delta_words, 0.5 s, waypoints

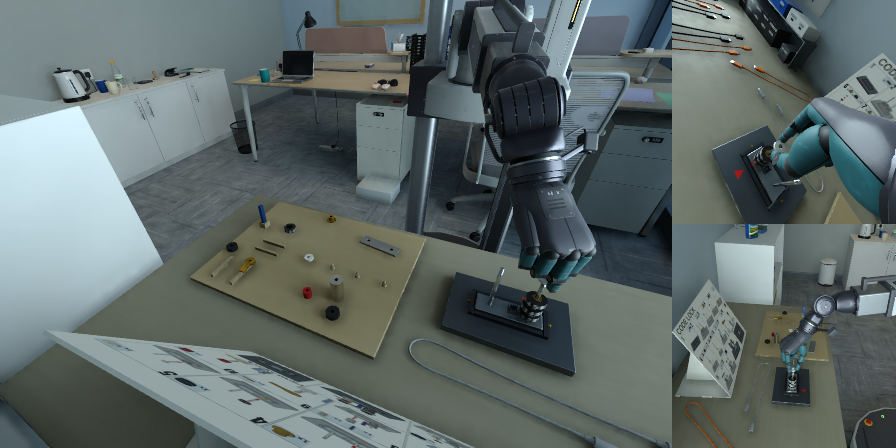R 278 328 302, 9 100 2, 4 1 -100, 0, tips 15 34 122, 16 62 122, 7 33 73, -8 29 67, -17 31 59. Base. Camera 443, -3 59 81, 100 6 0

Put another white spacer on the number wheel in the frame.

R down 5t501508498i501494499m500500500r500500498l501500502 B500500500
